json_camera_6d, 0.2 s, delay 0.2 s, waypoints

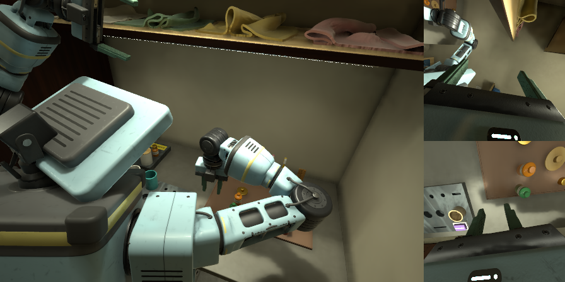R 0 173 802, -4 82 57, 97 17 -18, 42. L -192 -250 504, 91 40 2, 34 -75 -57, 110. Base. Camera 734, 3 -82 -57
{"right": {"position": [0.000, 0.173, 0.802], "rotation": [0.241, -0.543, 0.804, 0.970, 0.167, -0.177], "gripper": 0.042}, "left": {"position": [-0.192, -0.250, 0.504], "rotation": [0.216, -0.527, 0.822, 0.343, -0.747, -0.569], "gripper": 0.110}, "base": [0.000, 0.000, 0.000]}

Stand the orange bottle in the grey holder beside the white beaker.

{"right": {"position": [0.092, 0.175, 0.834], "rotation": [0.182, -0.557, 0.810, 0.983, 0.132, -0.130], "gripper": 0.042}, "left": {"position": [-0.192, -0.250, 0.504], "rotation": [0.215, -0.528, 0.822, 0.343, -0.747, -0.570], "gripper": 0.110}, "base": [0.000, -0.001, 0.000]}
